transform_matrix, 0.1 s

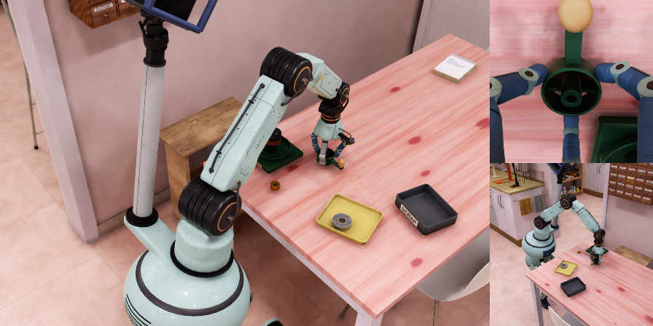R 513 115 769, 0 0 -100, -86 50 0, 52, tips 0 -34 146, 30 16 146, -30 17 146. Base. Camera -628 -840 2056, 48 57 -67, 77 -64 0
matrix: -0.502 -0.865 0.000 0.513 -0.865 0.502 -0.002 0.115 0.002 -0.001 -1.000 0.769; gripper: 0.052; thumb: 0.000 -0.034 0.146; index: 0.030 0.016 0.146; middle: -0.030 0.017 0.146
base: 0.000 0.000 0.000

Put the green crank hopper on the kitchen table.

matrix: -0.502 -0.865 0.003 0.513 -0.865 0.502 -0.003 0.115 0.001 -0.004 -1.000 0.762; gripper: 0.038; thumb: 0.000 -0.025 0.143; index: 0.016 0.009 0.142; middle: -0.016 0.010 0.141
